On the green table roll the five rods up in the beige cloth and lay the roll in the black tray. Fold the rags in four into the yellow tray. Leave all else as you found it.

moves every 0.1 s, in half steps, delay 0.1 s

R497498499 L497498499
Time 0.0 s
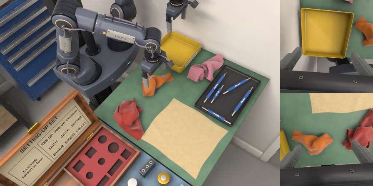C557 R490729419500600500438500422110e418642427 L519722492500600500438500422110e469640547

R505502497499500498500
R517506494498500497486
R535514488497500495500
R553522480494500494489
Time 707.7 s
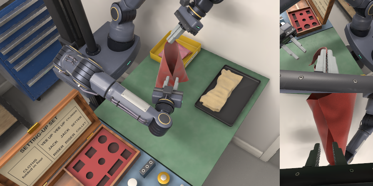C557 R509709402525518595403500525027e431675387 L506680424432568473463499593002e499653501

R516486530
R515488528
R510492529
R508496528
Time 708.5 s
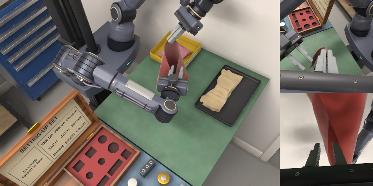C557 R514707413525518595403500525027e433671391 L506680424432568473463499593002e499653501

R506500529
R504500530
R504502526
R503504521
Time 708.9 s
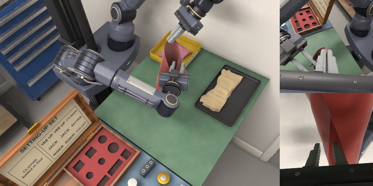C557 R516707419525518595403500525027e434669394 L506680424432568473463499593002e499653501

R500508516
R499510510
R496512505
R497514502
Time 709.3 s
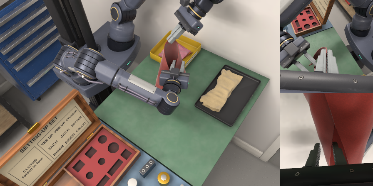C557 R516709421525518595403500525027e434669394 L506680424432568473463499593002e499653501

R496516500
R496516500
R496514500
R496512500500500500494
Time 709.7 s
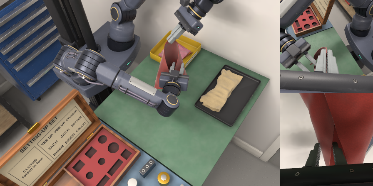C557 R516712421525518595403500525027e434670393 L506680424432568473463499593002e499653501

R496510500
R496508500500500500492
hold
hold
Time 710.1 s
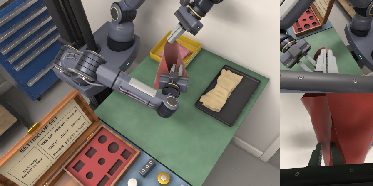C557 R515714421525518595403500525019e435671393 L506680424432568473463499593002e499653501

hold
hold
hold
hold
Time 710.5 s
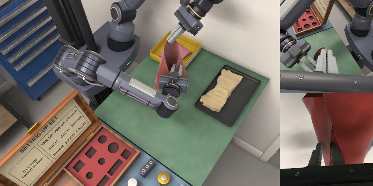C557 R515714421525518595403500525019e435671393 L506680424432568473463499593002e499653501

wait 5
R498502501
R498506501
R497512499497502499500e505502504
R496518500497504499500
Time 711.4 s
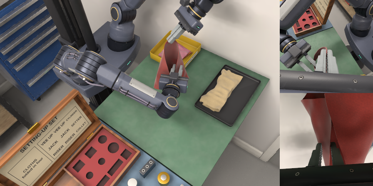C557 R515716421525518595403500526019e435671393 L506680424432568473463499593002e499654501

R496520500498504501500
R496522498498504501500
R495522496
R496524498497504499500
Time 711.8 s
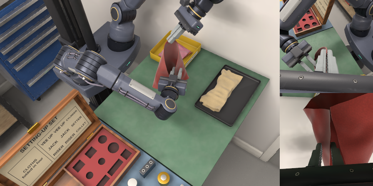C557 R515720421527519594404500528019e435671393 L506680424432568473463499593002e499654501

R496524498497504502500
R496520498
R496520498498502501500
R496520498497504499500
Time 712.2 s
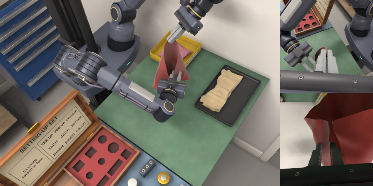C557 R514725420529521593405500530019e435672392 L506680424432568473463499593002e499654501

R495520496
R495520496500504500500
R495520496500504500500
R496518498498504501500
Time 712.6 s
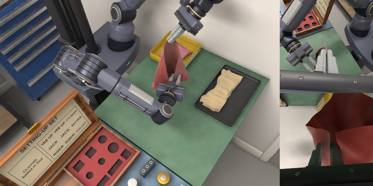C557 R514730419532522592406500533019e435674391 L506680424432568473463499593002e499654501

R496518498
R496516498498502501500
R496514498
R497508499499502498500
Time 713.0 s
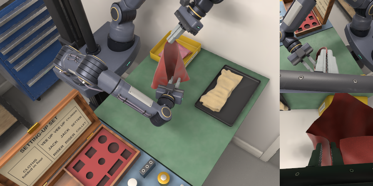C557 R513733418533523591406500534019e435675390 L506680424432568473463499593002e499654501

hold
R498500501
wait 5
R497498499
R495498499500500500497
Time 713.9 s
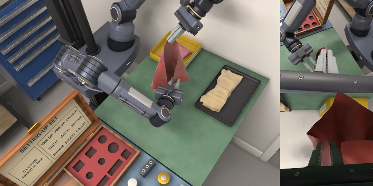C557 R513734418534523591406500535019e435675390 L506680424432568473463499593002e499654501

R493500497
R492502495
R491502494
R491502494
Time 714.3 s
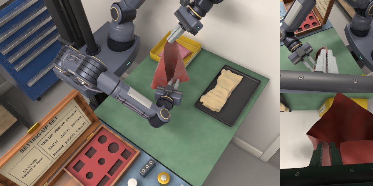C557 R513734417534523591406500535016e434675390 L506680424432568473463499593002e499654501

R492500495
R493500497
R496500500500500500497
hold
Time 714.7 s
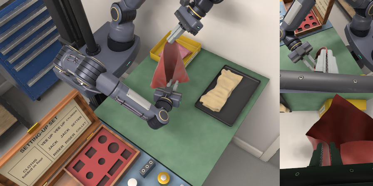C557 R511735415534523591406500535016e434675389 L506680424432568473463499593002e499654501

hold
hold
R498498501
hold
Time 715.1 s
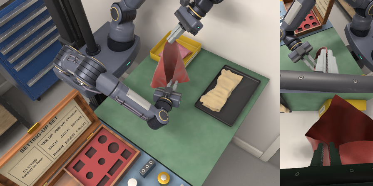C557 R511735416534523591406500535013e434675389 L506680424432568473463499593002e499654501

hold
R498498501500500500487
hold
hold
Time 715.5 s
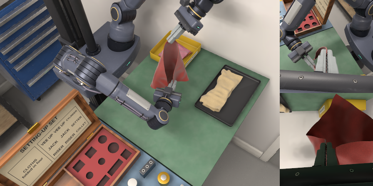C557 R511735415534523591406500535002e434675389 L506680424432568473463499593002e499654501

hold
hold
hold
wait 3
R500498496496500500500 L497500502499504498500
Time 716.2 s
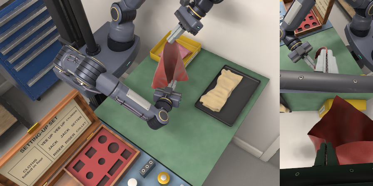C557 R511735415534523591406500535002e434675389 L506680424432568473463499593002e499654501

R500498488491498501500 L498504504499508494500
R500496477484496500500 L499508505498514489500
R499494468479494501500 L497514507498520485500
R502490461475494501500 L495516508497524483500
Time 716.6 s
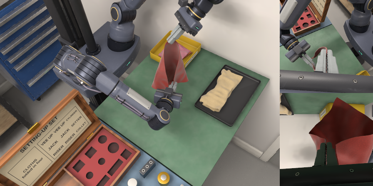C557 R512734411532532589405503532002e434674390 L506682424434572479472502596002e499654499

R503490458475494501500 L496516509496526481500
R501490460472494500500 L499516510497526479500
R501490460472492500500 L498518508497526479500
R501488462472492500500 L498518508498526480500
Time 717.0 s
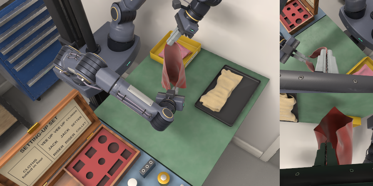C557 R512733403528546584404507528002e435673392 L506685426441580487488507599002e498654498

R502488464473492502500 L498518508498526480500
R502486464472494500500 L498518508497526479500
R501484467472494500500 L498518508495526480500
R499482468472492500500 L497518511496526481500
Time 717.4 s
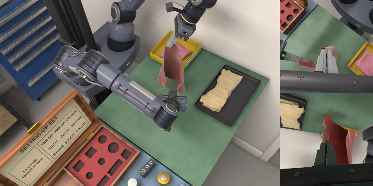C557 R513730395523562575403511521002e437672394 L506689427451587495507510599002e496653496

R499480468473492502500 L497518511498526480500
R499478471473492502500 L499518510498526480500
R500476472472494500500 L498518508497526479500
R499476475472494500500 L498516508497526479500
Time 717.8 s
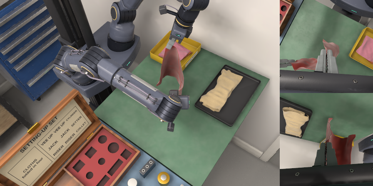C557 R513726389519575563402513514002e438671397 L506693428462593501527510596002e494651497

R497474476472492500500 L498516508497526479500
R498472478472492500500 L498516508496526481500
R498472480472492500500 L498518508496526481500
R497470483473494502500 L498518508498526480500
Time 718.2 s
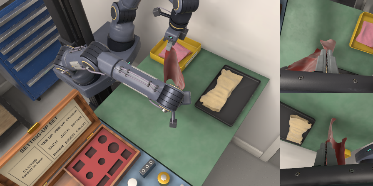C557 R513720383515588546401515505002e440668401 L506697430478597504548507588002e490648500

R495468484473494502500 L498516508498526480500
R496466486472494500500 L498518508498526480500
R496466486472492500500 L499518510495526480500
R497466488472492500500 L497518511495526480500
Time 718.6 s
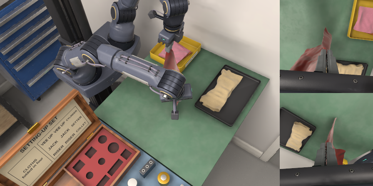C557 R512714379513595529401514498002e440664406 L506701431493600505564501577002e488646504

R496466489473492502500 L498516508496526481500
R497464490473494502500 L497516507498524480500
R495468491475494501500 L497514507497522483500
R496474493481496500500 L497510507497518488500
